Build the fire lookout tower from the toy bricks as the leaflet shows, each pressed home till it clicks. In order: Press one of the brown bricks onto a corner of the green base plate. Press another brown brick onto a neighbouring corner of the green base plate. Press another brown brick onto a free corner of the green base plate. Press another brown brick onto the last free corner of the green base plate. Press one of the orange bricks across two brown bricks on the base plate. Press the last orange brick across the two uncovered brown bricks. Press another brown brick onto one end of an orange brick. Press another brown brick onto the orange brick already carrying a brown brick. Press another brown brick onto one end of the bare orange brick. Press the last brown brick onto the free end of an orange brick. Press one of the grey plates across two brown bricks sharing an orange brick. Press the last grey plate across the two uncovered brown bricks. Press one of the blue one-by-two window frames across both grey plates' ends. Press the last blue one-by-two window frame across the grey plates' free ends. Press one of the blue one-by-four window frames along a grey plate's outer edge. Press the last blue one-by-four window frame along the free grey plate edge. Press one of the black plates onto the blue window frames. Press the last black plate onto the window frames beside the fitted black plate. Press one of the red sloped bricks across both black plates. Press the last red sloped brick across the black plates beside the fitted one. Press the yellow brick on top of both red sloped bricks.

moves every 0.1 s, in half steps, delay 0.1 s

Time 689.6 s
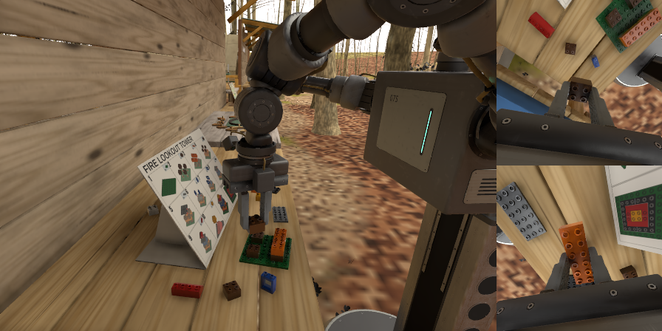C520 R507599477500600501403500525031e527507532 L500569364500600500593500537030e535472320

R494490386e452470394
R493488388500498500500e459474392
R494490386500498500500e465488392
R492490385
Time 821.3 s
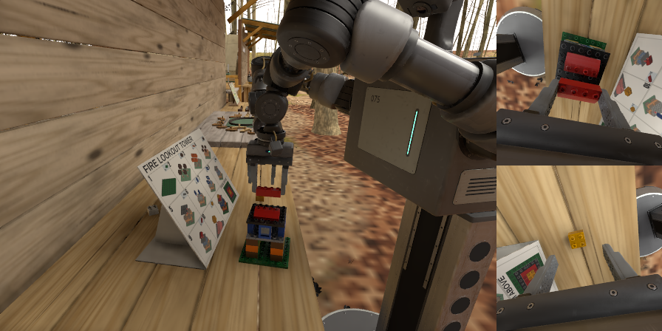C520 R510600484500600500599500487073e513501537 L511575411500600500402500519062e521482353

R501518503e499524506 L500516500
R500504500500500500500
hold
hold
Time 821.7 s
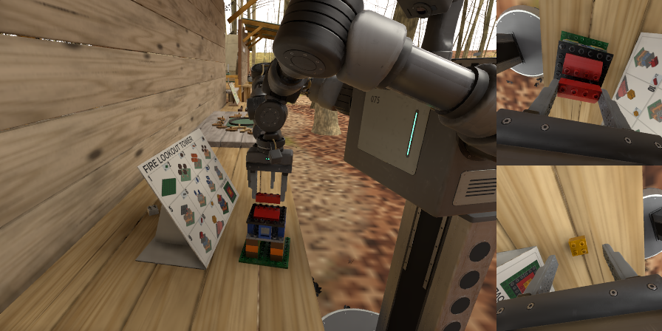C520 R511603485500600500599500487073e514507539 L511578411500600500402500519062e520485354

hold
hold
R498526499500500500477 L500512500500502500500
R497552497 L502526501
R498558499 L501530498
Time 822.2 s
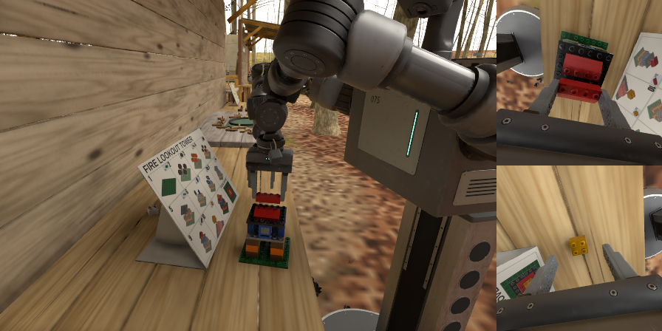C520 R510605485500600500599500487072e514508539 L511579411500600500402500519062e520486354

R498546499e496546500 L499526497
R500526500e502536505 L501518498
L503514499
hold
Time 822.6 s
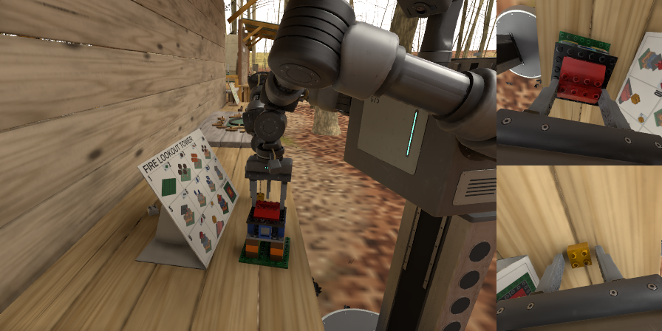C520 R510615485500600500599500487050e512516538 L511584411500600500402500520062e518489355

L501502498
L501502498
L502502496
L499502497
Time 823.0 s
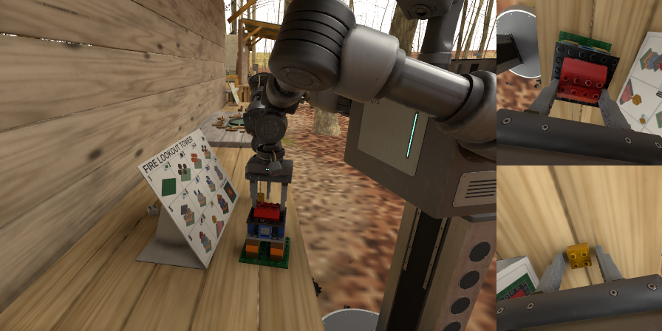C520 R510615485500600500599500487050e512517538 L511585411500600500402500520062e518490355

L497502497
L496502500
R500500500 L497504501
L499514502
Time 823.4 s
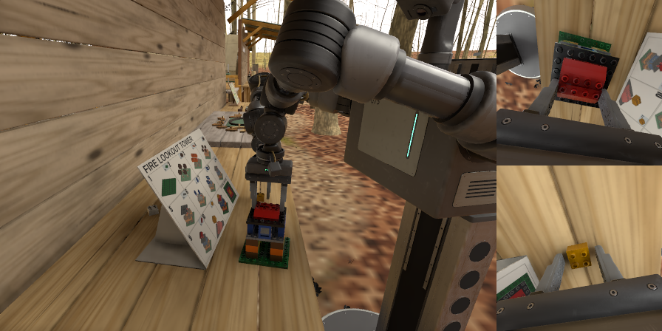C520 R510614485500600500599500487050e512517538 L511585410500600500402500519062e518490354

L502524501e495510507
L502526501
hold
L502512501
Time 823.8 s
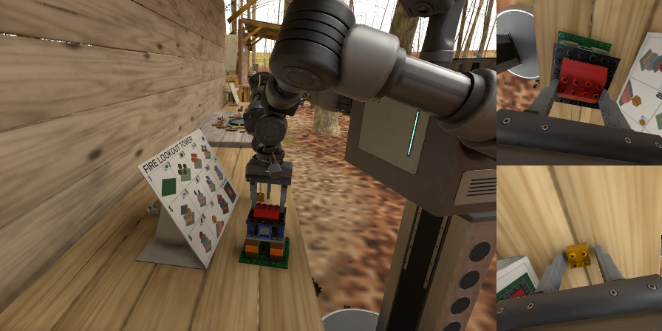C520 R510614485500600500599500487050e512516538 L511586410499600501402499519063e518490355

L502504501
L502502501
hold
hold
R500500500500500500460 L502502501500500500510
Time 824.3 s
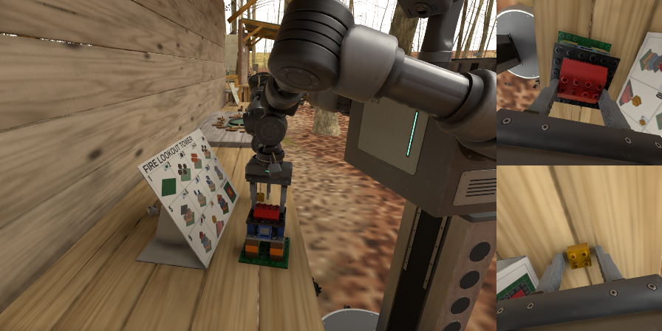C520 R510615485500600500599500487050e512517538 L511586410499600500402499520063e518490355

R500500500500500500460
R500500500500500500460
R500500500500500500460
hold
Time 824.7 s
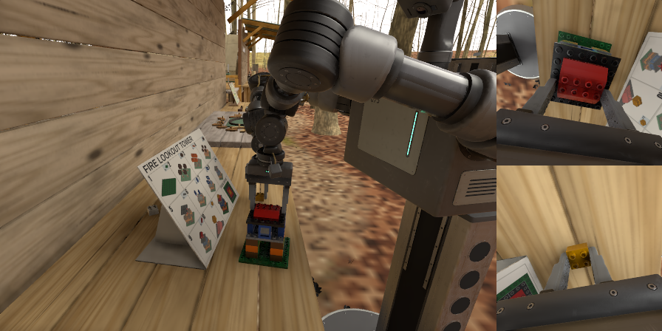C520 R510615485500600500599500487031e512517538 L511586411499600500402499520073e518490355

hold
R501488498500496500500 L501486498
R501466494500490500500 L501464498
R501450478500480500500 L497448486
R501448457500470500500 L494442465
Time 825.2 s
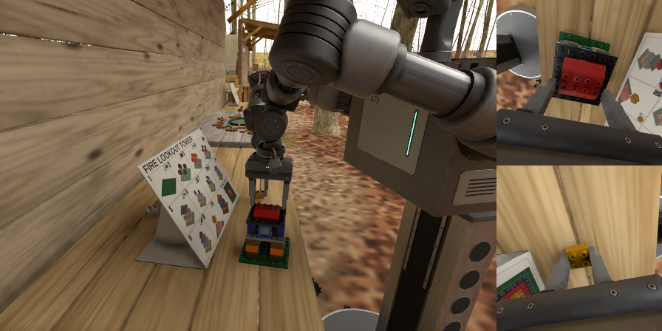C520 R510610484500600500600500492031e513515538 L511582410499600500402499519073e519488354

R502450435500464500500 L488456436
R500454424502462501500 L483482412
R499458421500462500500 L482504401e509494414
R499460421500460500500 L481510398
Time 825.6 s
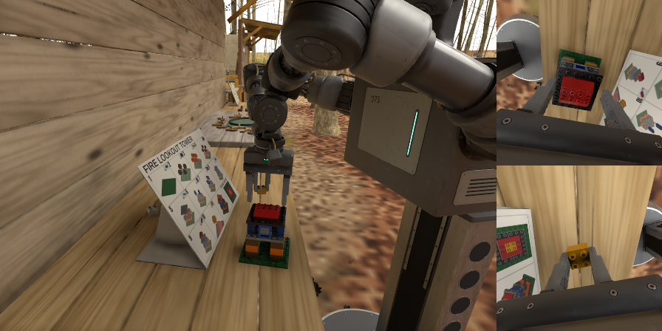C520 R510601471499600500599501517031e506507528 L508575397499600501402499519073e521483343

R501460422500460500500 L482508401
R503460423500460500500e471458416 L483510399
R501460422500462500500e478456419 L483510403
R502460420501462498500 L484510410
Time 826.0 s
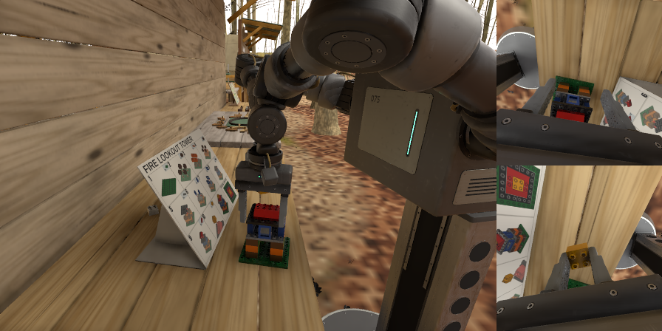C520 R510592456499600500590501544031e498500511 L505577376499600501402499519073e524483325

R501460422499462497500 L488506427
R500460424498462499500 L490504443498500499500
R500460424497462501500 L494504465
R501462422500462500500 L496502483
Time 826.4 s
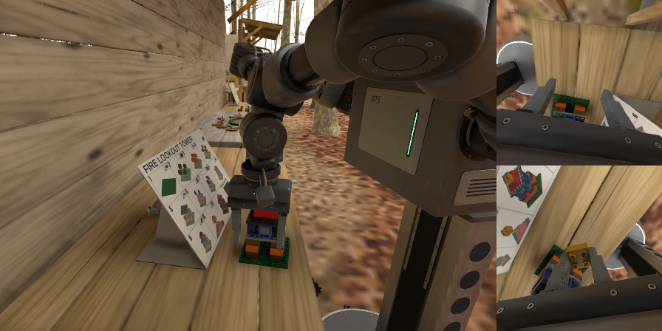C520 R510584440500600500575500566031e496492496 L502578362500600500402500520073e528485312

R501462422500462500500
R500460419500460500500e508464427
R501462422500460500500e510464430
R501464422498462499500e512470431
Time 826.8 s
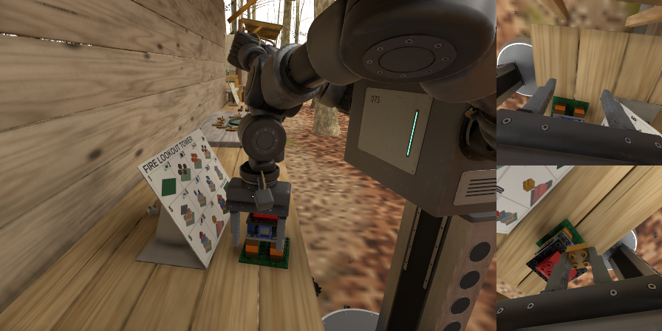C520 R510576424500600500554500584031e496486481 L502579361500600500402500520073e528485311

R501478426498462499500
R500498435499462502500
R501518452499466502500
R500532474500472500500
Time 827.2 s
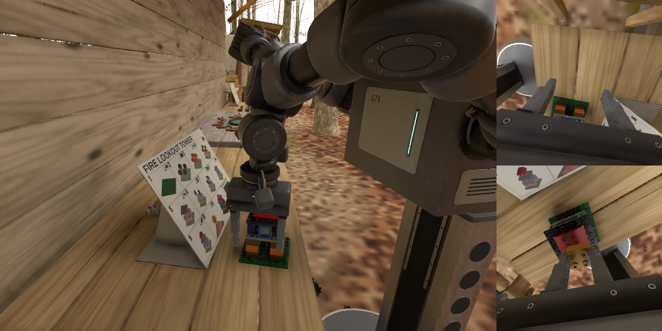C520 R510573410500600500530500595031e498482467 L502579361500600500402500520073e528485311

R499530493498482499500
hold
hold
hold
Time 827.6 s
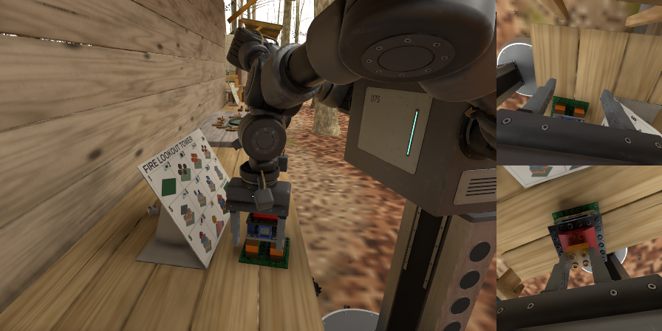C520 R510578408500600499520501598031e497486463 L502579361500600500402500520073e528485311

hold
hold
R500500500
R500502500
R500504500502498501500
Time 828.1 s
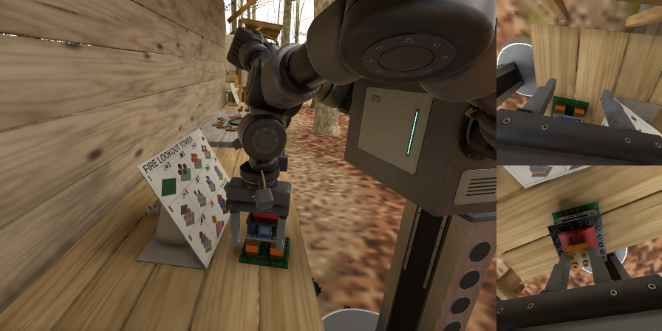C520 R510578408500600499520501598031e497486463 L502579361500600500402500520073e528485311

R500508500
R500510500
R503510499
hold
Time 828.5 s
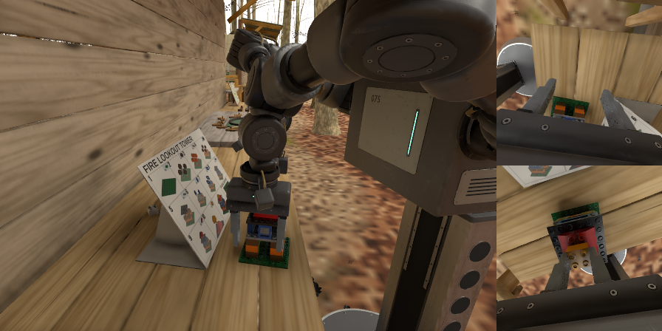C520 R510580408500600500519500598031e496486462 L502579361500600500402500520073e528485311

hold
R501502503
hold
R498502504
R497502501
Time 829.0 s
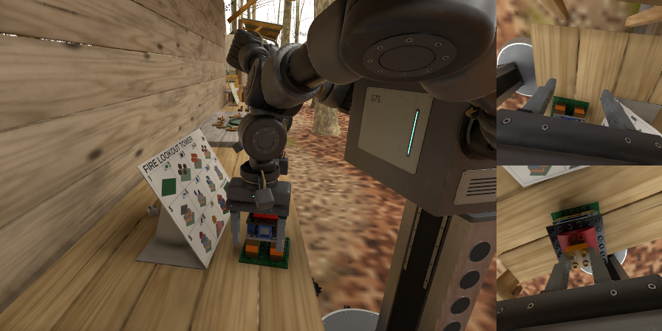C520 R510580408500600500519500598031e496487462 L502579361500600500402500520073e528485311

R496502498
R499506497
R501516498
R502520501
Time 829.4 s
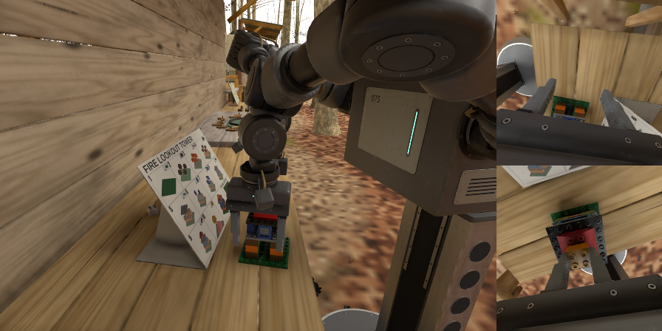C520 R510580408500600500519500598031e496487462 L502579361500600500402500520073e528485311

hold
R502510501
R502504501
R502502501
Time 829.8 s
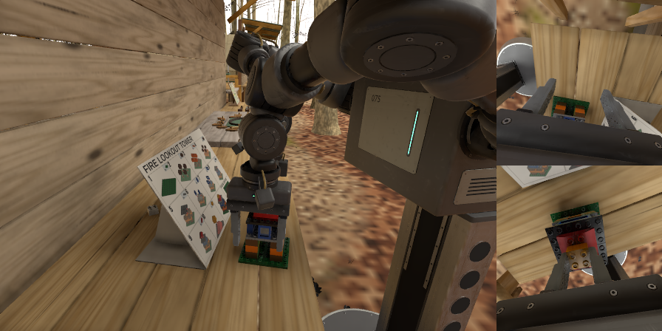C520 R510581408499600500519500598031e496488462 L502579361500600500402500520073e528485311

hold
hold
R502500501500500500510
hold
hold
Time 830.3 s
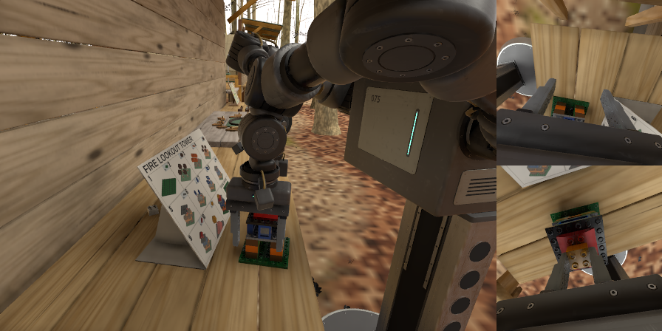C520 R510581408499600500519500598031e496488462 L502579361500600500402500520073e528485311

hold
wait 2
R500488500
R500464500
R486446503
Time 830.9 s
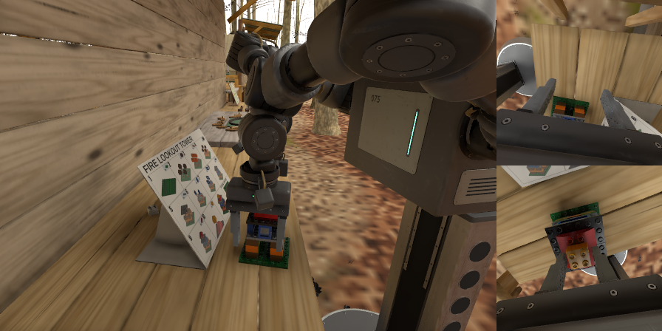C520 R510580408499600500519500598041e496487462 L502579361500600500402500520073e528485311

R464442508
R435462513e508474532
R411490518e501494529
R402510521e494510524
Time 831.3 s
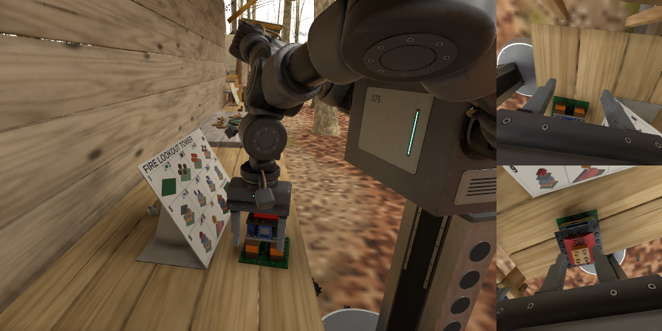C520 R504570409499600500519500598041e498481467 L502579361500600500402500520073e528485311

R409516519e491516516
R423514517500500500500
R440510513
R461506509
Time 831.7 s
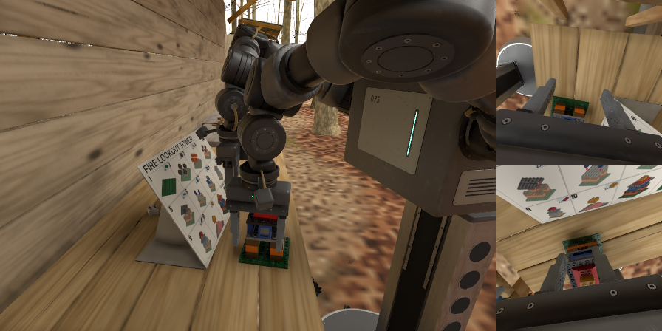C520 R485573413500600500519500598041e497483470 L502579361500600500402500520073e528485311

R482504505
R496502500
hold
hold
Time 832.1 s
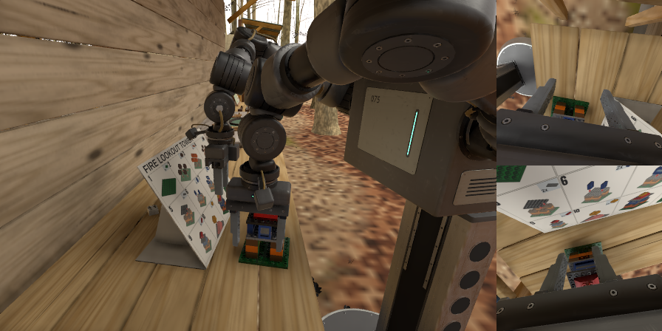C520 R480574414500600500519500598041e496484470 L502579361500600500402500520073e528485311

hold
hold
hold
hold
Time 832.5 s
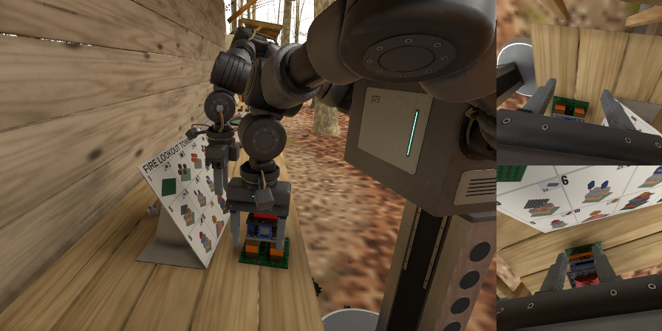C520 R480574414500600500519500598041e496484470 L502579361500600500402500520073e528485311

hold
hold
hold
hold
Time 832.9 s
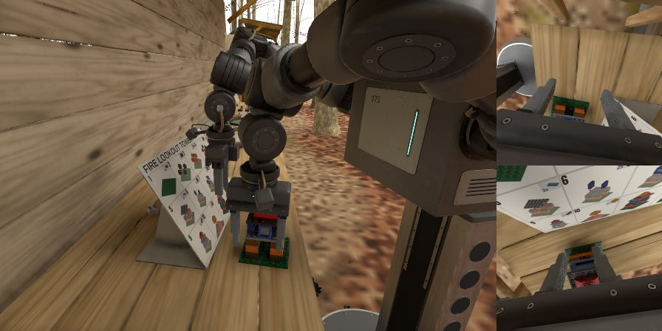C520 R480574414500600500519500598041e496484470 L502579361500600500402500520073e528485311

done
